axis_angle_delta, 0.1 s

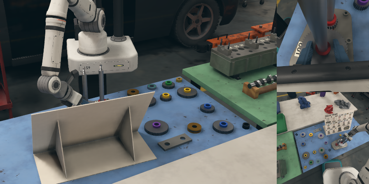R 464 -72 69, -41 61 -67, 83 56 0, 41. Base. Camera 1887 -135 902, -86 18 -48, 19 98 2

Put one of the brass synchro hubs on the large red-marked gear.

position: 0.3 -0.5 0.3
